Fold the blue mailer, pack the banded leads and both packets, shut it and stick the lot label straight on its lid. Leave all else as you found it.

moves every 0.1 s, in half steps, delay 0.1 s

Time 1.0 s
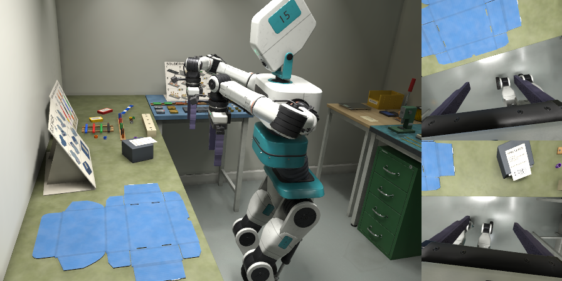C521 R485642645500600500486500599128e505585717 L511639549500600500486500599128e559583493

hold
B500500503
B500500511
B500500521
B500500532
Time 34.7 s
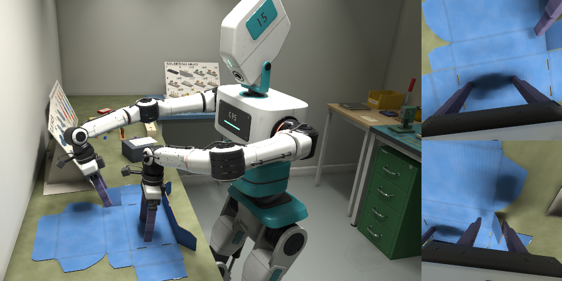C521 R418683536536593505470506595060e443611588 L456689506489599497472500596119e515602458

R496502500
hold
hold
R496502500504500500460
R492502501507500501460
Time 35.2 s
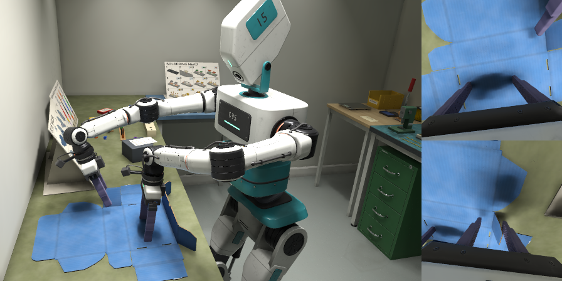C521 R417683537536593505470506595060e443611588 L456689506489599497472500596119e515602458

R491502499508500503460
R492502501508500503500
R494502500504500500460
R496502500502500499464
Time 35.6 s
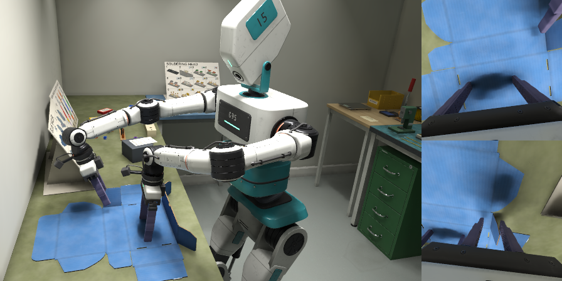C521 R416683537534593510470501595036e445611583 L456689506489599497472500596119e515602458

hold
hold
hold
R497504499501500502500
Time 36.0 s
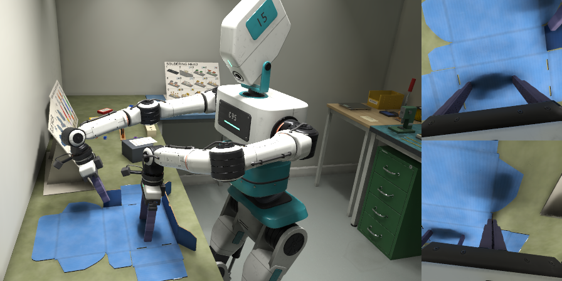C521 R416683537534593511470500595002e446611582 L456689506489599497472500596119e515602458

R497500499499500507500
R501496502495500515500e471478566
R503492503492500523500
R506490504491500530500
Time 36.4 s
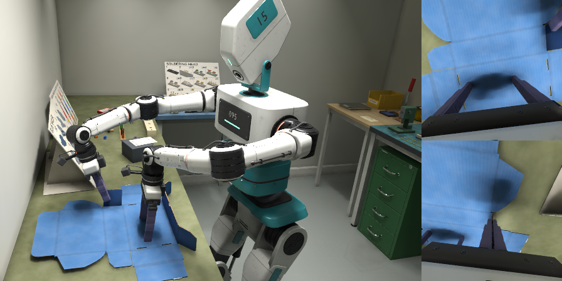C521 R416682537527596508470500595002e443609589 L456689506489599497472500596119e515601458

R509488505490500532500
R510488504490500532500
R513488505490500534500
R515488505490500534500e498476553
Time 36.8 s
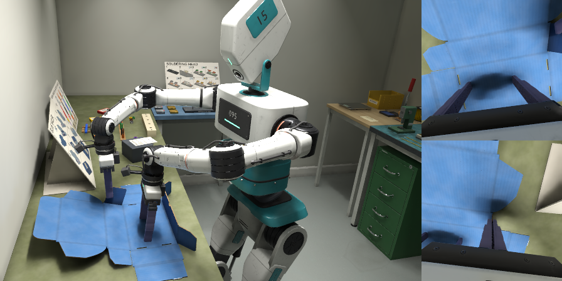C521 R419679538501600500470500595002e438603608 L456689506489599497472500596119e515601458

R516490507490500532500e500474543
R516492507490500532500e502480536
R518494506490500532500e502492525
R518494506490500532500
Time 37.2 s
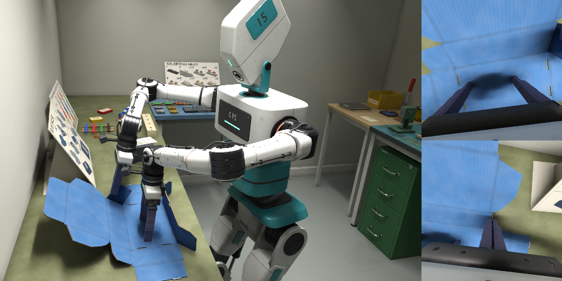C521 R422676539473596491470500595002e438599618 L456689506489599497472500596119e515602458

R520496507490500532500
R520498507491500532500
R519502505491500532500
R519504505491500532500
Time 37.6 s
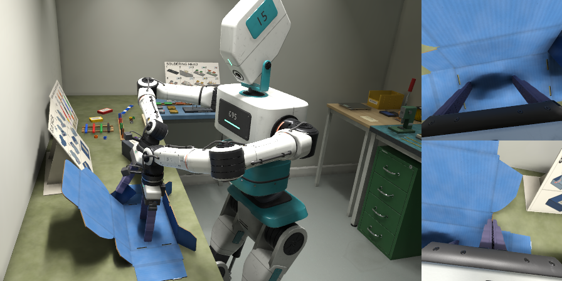C521 R426675541448584484470500595002e439599621 L456689506489599497473500596119e515602458

R519506505492504529500
R519508503494508528500 L506530500499500498500
R519510503496510528500e503528434
R519512503494510528500
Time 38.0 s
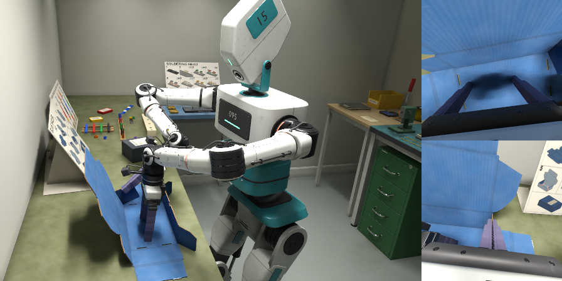C521 R430674542427566481474499597002e438604614 L456689506489599497473500596119e515601458

R518514501494510526500
R516514502495510524500
R513518501496508521500e515532442
R513520501499506518500e521496420
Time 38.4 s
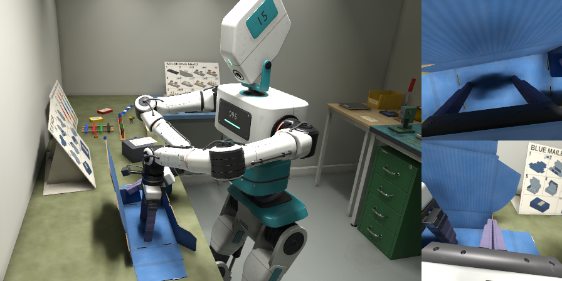C521 R434675542413546484482499598002e440613599 L456689506489599497473500596119e515601458

R508526499503502514500e524470412
R504528498506500508500e527470424
R499528498507498501500e519482456
hold
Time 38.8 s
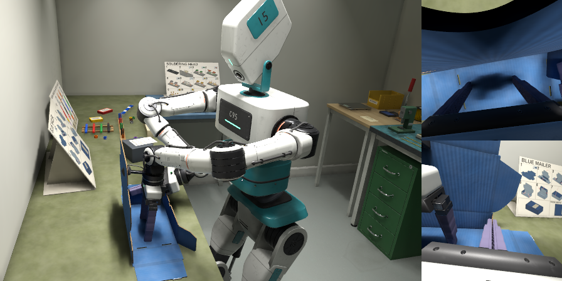C521 R436676543406532486485498599003e446610582 L456689506488599497473500596119e515602458

hold
L506500500500500496460
L510470498500500496460
L515436485504500498460
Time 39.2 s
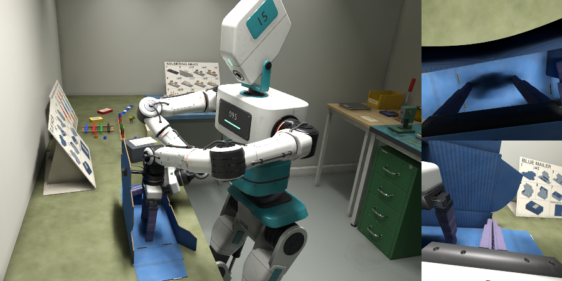C521 R436676542406532485484498599003e446609580 L457688506490599497473501596120e515602458

L529422471507498495460
L543428458510498492460
L554440452510498492460
L566452456509498490460e562474457
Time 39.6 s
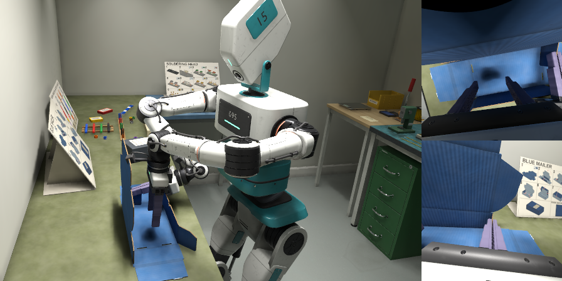C521 R436676542406532485484498599002e446609580 L465672499494600502472496596080e523595450

L577464462505498487460
L588482477498498486460
L597500488492500486460
L599512494490500487500
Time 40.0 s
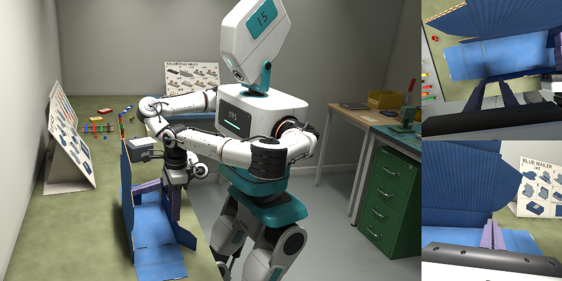C521 R436676542406532485484498599002e446609580 L483666492502600503470497595035e537591441

L592524492491500489500
L559554491493500494500e518514491
L522582491494500500500e500528496
L503588492495500504500e493534499
